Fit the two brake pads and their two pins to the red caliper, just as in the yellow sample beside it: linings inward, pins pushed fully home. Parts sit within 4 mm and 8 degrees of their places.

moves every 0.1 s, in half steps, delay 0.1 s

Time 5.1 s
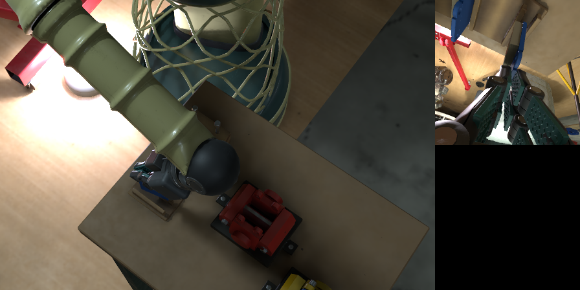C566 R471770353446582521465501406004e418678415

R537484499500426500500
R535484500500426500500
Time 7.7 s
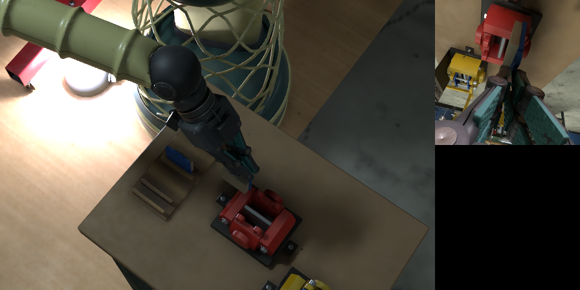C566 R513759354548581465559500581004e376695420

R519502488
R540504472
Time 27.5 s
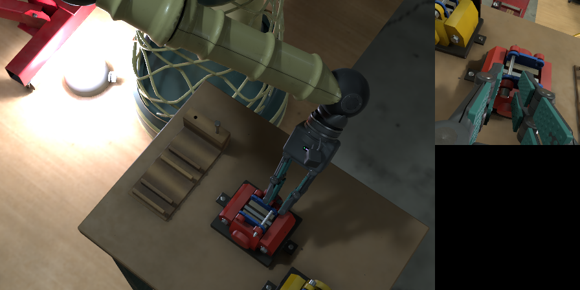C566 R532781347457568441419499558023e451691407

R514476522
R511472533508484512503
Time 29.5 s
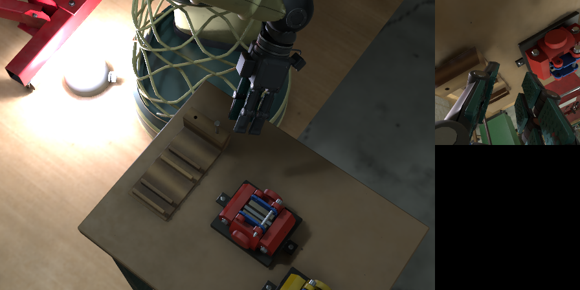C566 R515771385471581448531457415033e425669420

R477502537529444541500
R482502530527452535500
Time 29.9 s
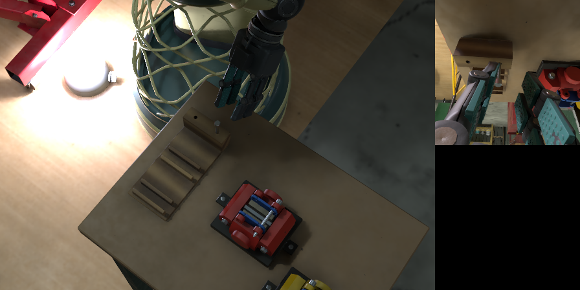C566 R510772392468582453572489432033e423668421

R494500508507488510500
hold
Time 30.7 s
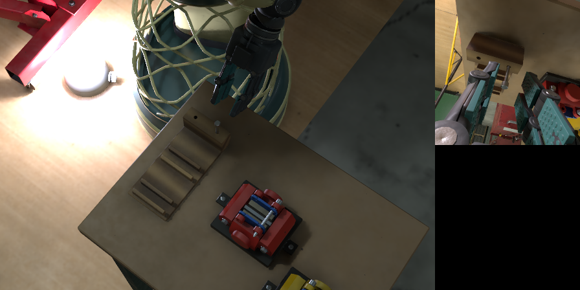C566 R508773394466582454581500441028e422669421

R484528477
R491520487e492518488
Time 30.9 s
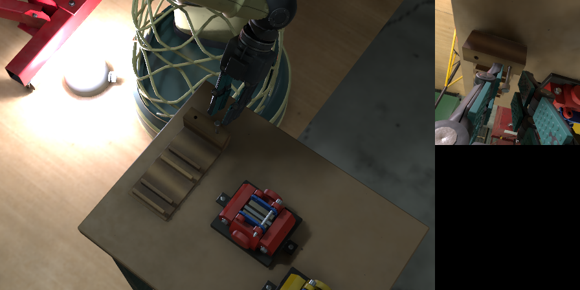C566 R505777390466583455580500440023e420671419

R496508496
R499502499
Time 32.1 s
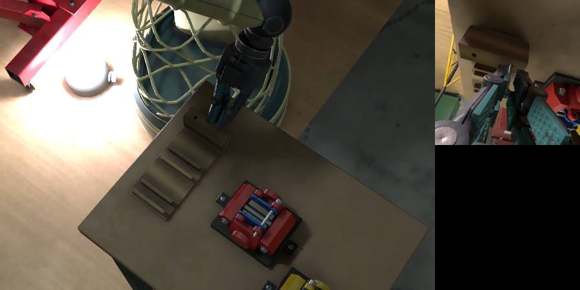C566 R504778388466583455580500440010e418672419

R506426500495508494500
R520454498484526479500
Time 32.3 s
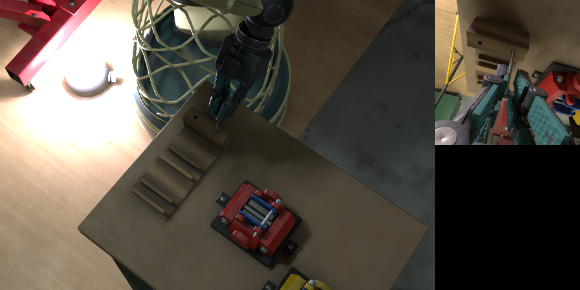C566 R504768388467583455580499439010e416669422

R531486496473546465500
R537504493470554457500
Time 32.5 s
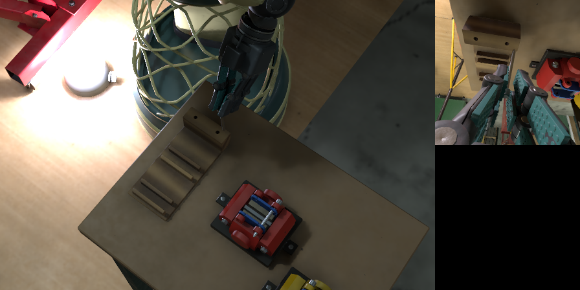C566 R507764388469582453570486430010e416666424

R537506493467554454500e523500495
R536506495467552454500e527502494
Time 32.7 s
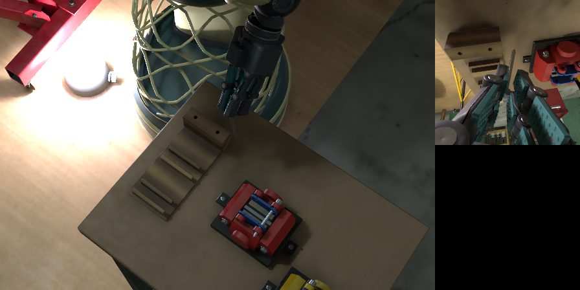C566 R510765387471582450556472422010e419665424

R536506495468552456500e531500496
R534508493468554456500e538502495
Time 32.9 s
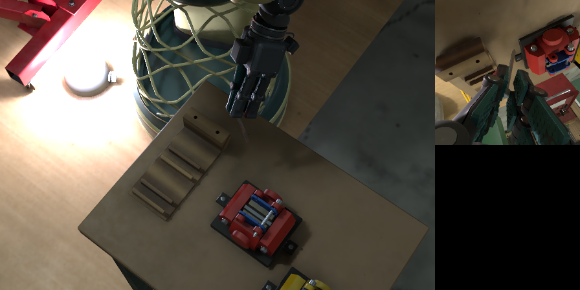C566 R515765387475579444526450417010e421665423

R533508492467554457500e541504495
R532510490467554457500e546506494
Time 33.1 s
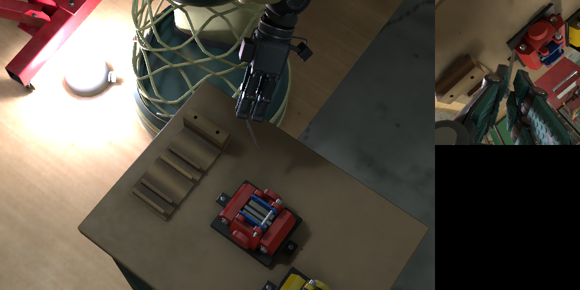C566 R518766386476576440500438421010e426666423

R530512489468554456500
R529512487468552456500
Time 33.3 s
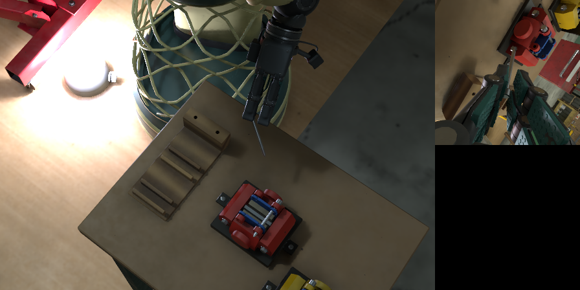C566 R522768385475573436474431432010e431666422

R528514486467554454500
R528516486467554457500
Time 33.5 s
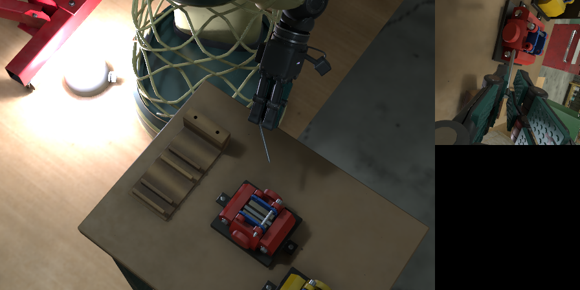C566 R525769383473569433450430449010e436668421

R526518484467554457500
R525518483467554457500
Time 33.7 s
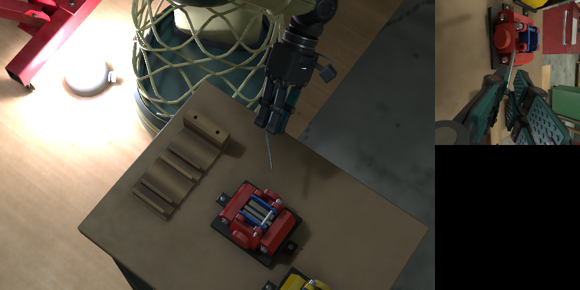C566 R528771381470565430430435470010e442670420

R524520481468554456500
R522520480467554454500
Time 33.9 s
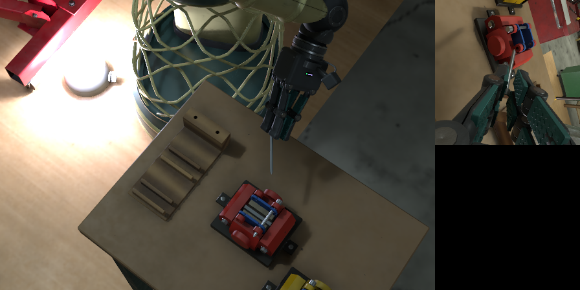C566 R531773379466562429416445493010e448672418

R522522480465554456500
R521522478467554457500
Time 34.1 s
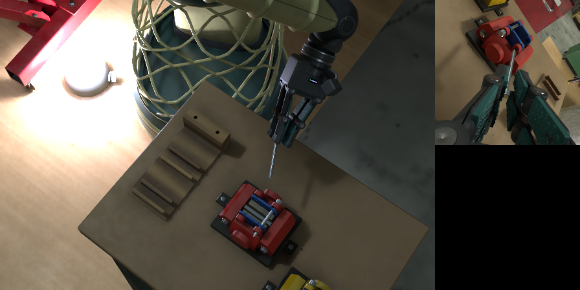C566 R533775377461559429410461518010e453676416

R522522480469550460500
R518518484475540466500
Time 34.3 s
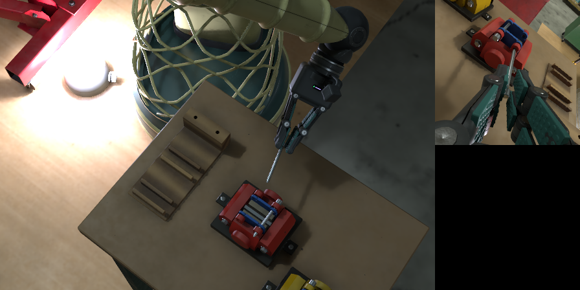C566 R536778374456557431411479540010e458681414

R510514491481528476500
R505506493489518485500
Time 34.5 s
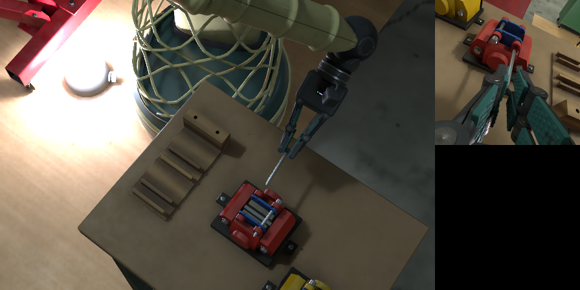C566 R537780373453557432416493553010e461684413

R502502496496508493500
R501502499497502497500
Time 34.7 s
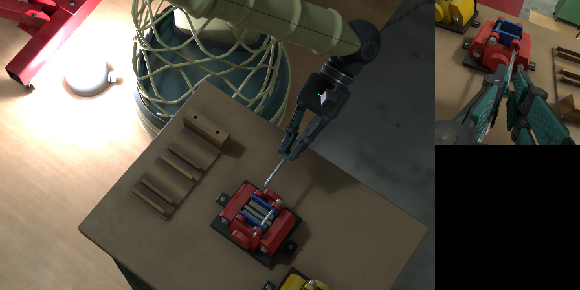C566 R538780372451557433419499558010e463686412

hold
R501500501500500500500
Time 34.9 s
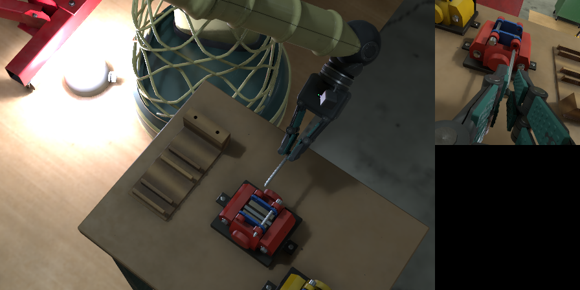C566 R538781372452556433419500558010e463686412

hold
R499500499
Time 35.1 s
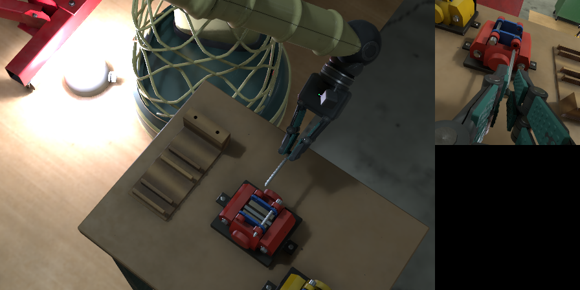C566 R538781372452556433419500559010e463686412

R492502491
R484502482
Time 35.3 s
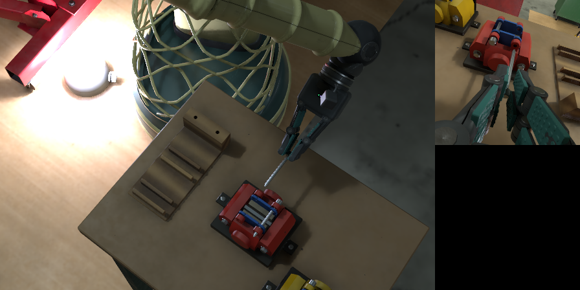C566 R538781372452556433419500559010e463686412

R480502478503500500500
R481500476
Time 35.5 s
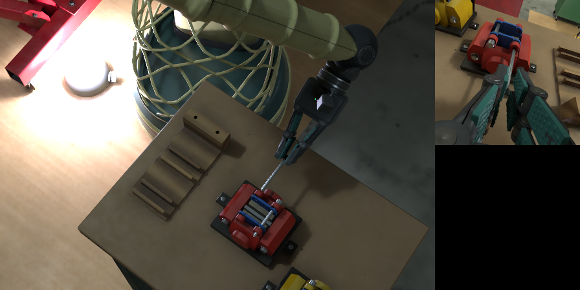C566 R536781369451557433419500559010e461687412

R479498471
R474498462
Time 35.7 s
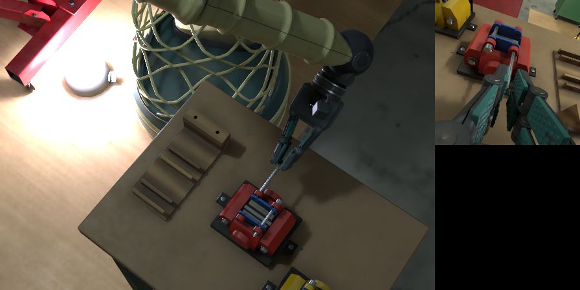C566 R534781366452557434419499559010e459687411

R468500456
R468500459
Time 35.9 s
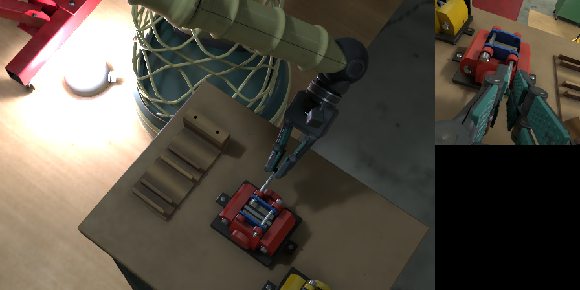C566 R530781362451557434419499559010e456687410

R473498465
R477498469
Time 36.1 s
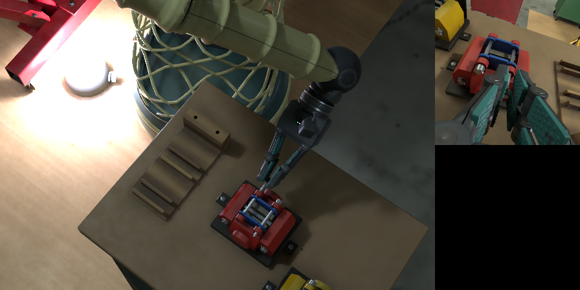C566 R527781357451557434419499559010e453687410

R484500479
R491500490
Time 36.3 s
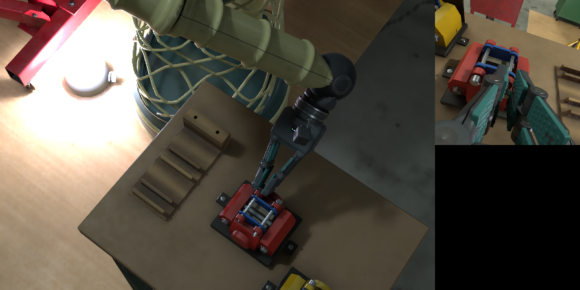C566 R525781354452557434419499559010e451687409

R496500496
hold
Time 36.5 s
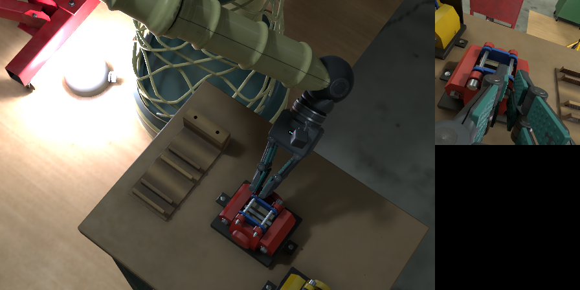C566 R524781353452557434419499559010e450687409

hold
R499500499499500501512
hold
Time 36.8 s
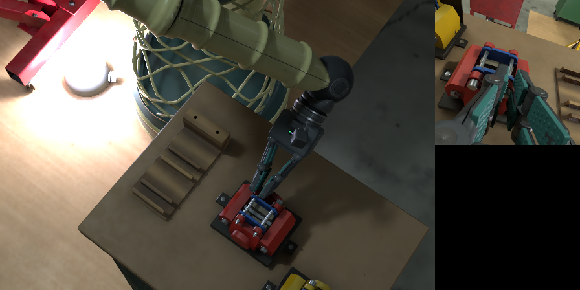C566 R524781353452557434419499559010e450687409

hold
hold
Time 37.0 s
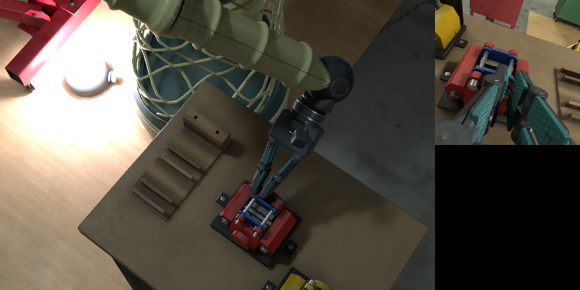C566 R524781353451557434419499559010e450687409

hold
hold
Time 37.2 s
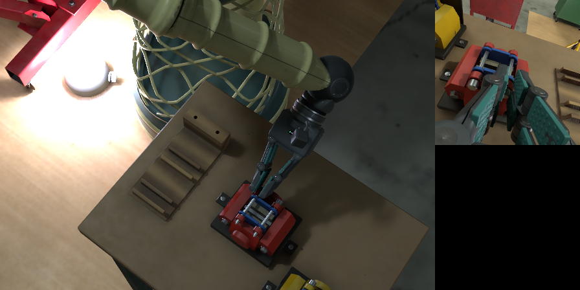C566 R524781353451557434419499558010e450687409

hold
hold
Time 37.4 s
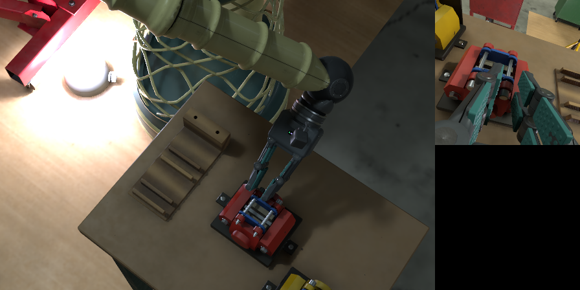C566 R524781353451557434419499559023e450687409

R507490507500500500507
R516478521
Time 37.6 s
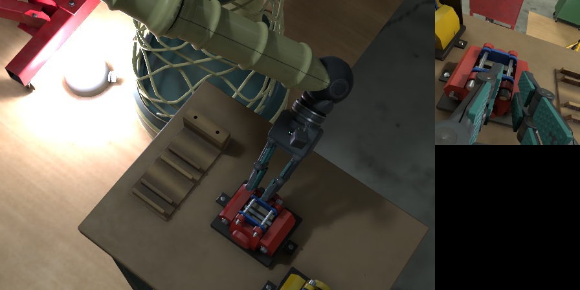C566 R524781353451557434419499559022e450687409

R527454535500500500531
R534428547
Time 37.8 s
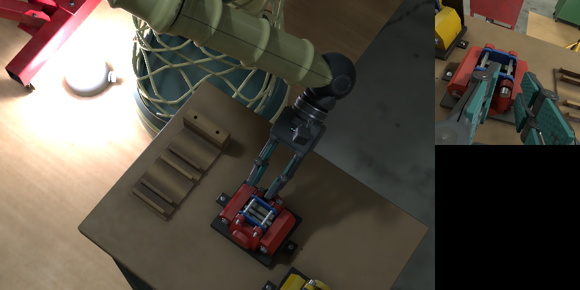C566 R525779355451557434419499558030e451686410

R534422547
R526432538
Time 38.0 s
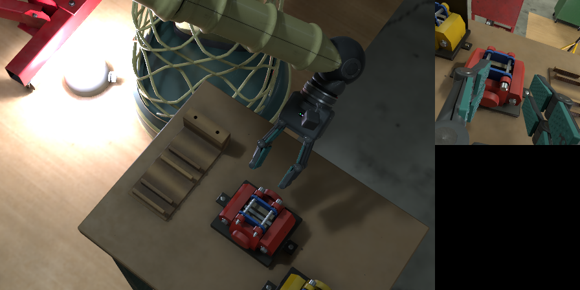C566 R528774359451557433419499558053e452682413

R517452525
R509474513
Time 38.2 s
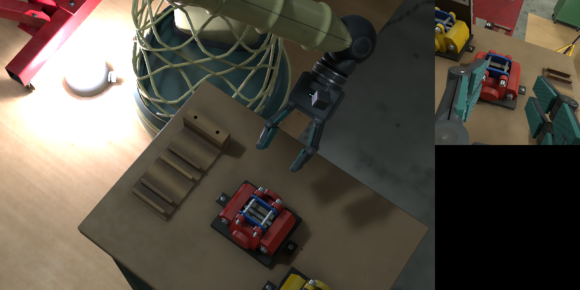C566 R532764365452557433419499558061e453678415

R504490504
hold
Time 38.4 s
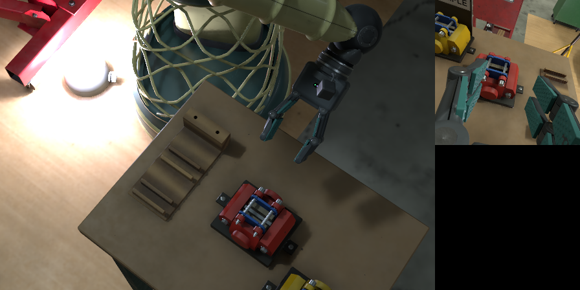C566 R533760366452557434419499558061e454676416

R500500500
hold
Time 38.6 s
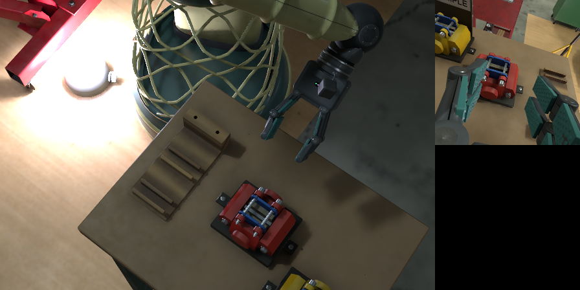C566 R533760366451557434419499558061e454676417

hold
hold
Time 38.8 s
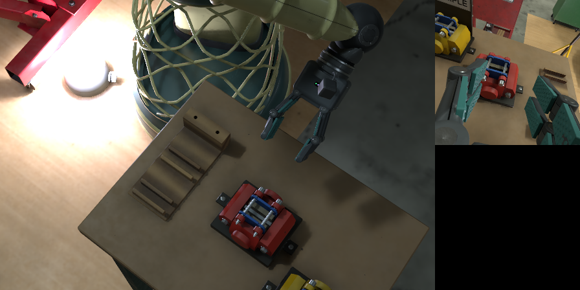C566 R533760366451557434419499559061e454676417

hold
hold
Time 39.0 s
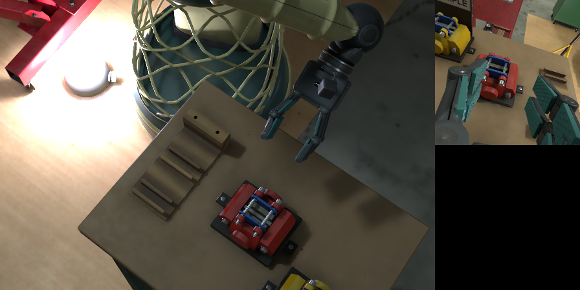C566 R533760366451557434419499559061e454676417

hold
hold
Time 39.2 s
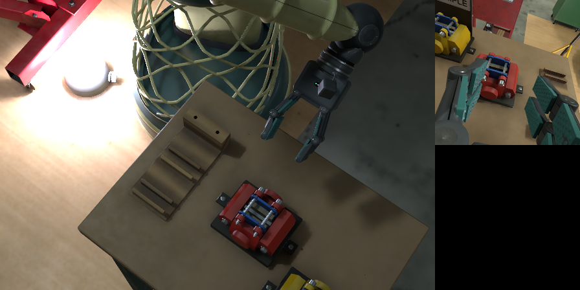C566 R533760366451557434419499559061e454676417

done
